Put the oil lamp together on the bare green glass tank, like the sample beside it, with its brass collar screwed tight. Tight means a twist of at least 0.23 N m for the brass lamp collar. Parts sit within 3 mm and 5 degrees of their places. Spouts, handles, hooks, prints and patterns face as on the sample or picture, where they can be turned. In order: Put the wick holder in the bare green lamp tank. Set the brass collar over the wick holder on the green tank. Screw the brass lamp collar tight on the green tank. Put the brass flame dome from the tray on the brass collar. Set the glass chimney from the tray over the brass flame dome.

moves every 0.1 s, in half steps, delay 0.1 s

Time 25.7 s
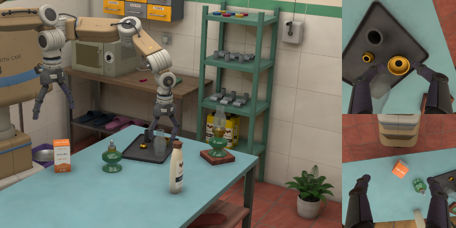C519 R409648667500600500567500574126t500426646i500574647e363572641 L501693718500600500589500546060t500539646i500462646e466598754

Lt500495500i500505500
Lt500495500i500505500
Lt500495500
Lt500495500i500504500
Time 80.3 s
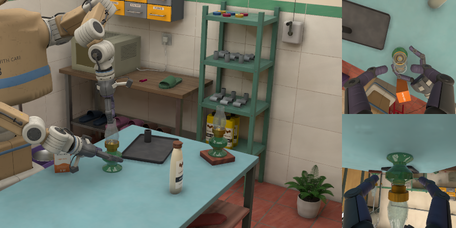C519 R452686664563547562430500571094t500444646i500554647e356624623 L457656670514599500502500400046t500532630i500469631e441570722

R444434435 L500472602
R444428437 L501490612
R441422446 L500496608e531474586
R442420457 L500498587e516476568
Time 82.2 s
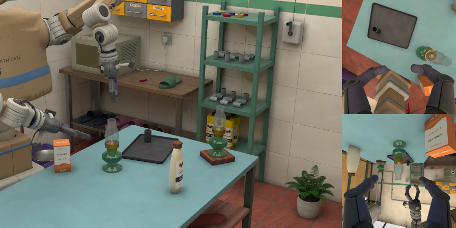C519 R430657643563547562430500571095t500444646i500555647e331602599 L457649701514599500502500400047t500532630i500468630e452560751

hold
hold
hold
hold
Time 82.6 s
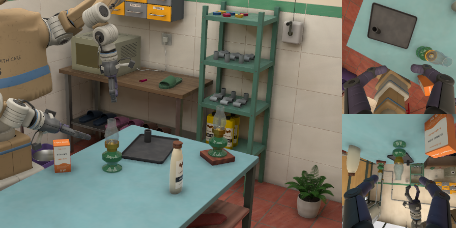C519 R430657643563547562430500571095t500444646i500555647e331602599 L457649701514599500502500400047t500532630i500468630e452560751

hold
hold
hold
hold
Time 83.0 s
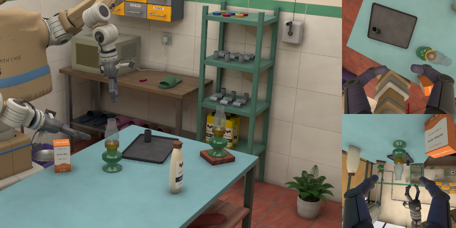C519 R430657643563547562430500571095t500444646i500555647e331602599 L457649701514599500502500400047t500532630i500468630e452560751

done
